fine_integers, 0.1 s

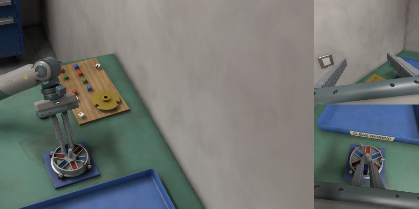R 476 -533 68, -11 -61 -78, -97 22 -4, 16. L 559 -11 463, 55 -83 -7, -83 -55 6, 128. Camera 18 -1344 1222, 51 49 -71, 77 -63 12
47603,-53257,6821,15917,-20264,5980,1601,55943,-1069,46308,17020,-8568,15353,12800

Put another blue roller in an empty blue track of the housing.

47879,-53022,9726,16015,-20197,6002,1601,55942,-1041,46310,17014,-8572,15361,12800
